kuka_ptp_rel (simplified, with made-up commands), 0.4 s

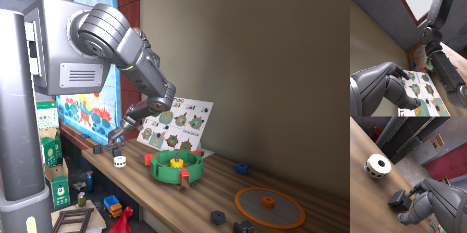R joints 55 -7 -101 64 101 -66 -111, 294 158 33, 3 21 -98, -99 16 0, 30, tips 13 10 105, 13 68 105, 5 37 63, -8 34 56, -18 33 50. L joints 98 50 -85 107 112 -64 -24, 470 98 399, 0 0 -100, -17 99 0, 33, tips 12 -7 104, 12 -70 105, 5 -36 62, -8 -34 55, -18 -33 50. Torso joints 837. Base. Camera -192 -699 407, 71 67 -21, 69 -72 2

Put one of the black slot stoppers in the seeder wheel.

R: GRIP(7.9)
R: SET_thumb({thumb_x -0.1, thumb_y 16.3, thumb_z 0.2})
R: SET_index({index_x 0.0, index_y -15.9, index_z 0.1})
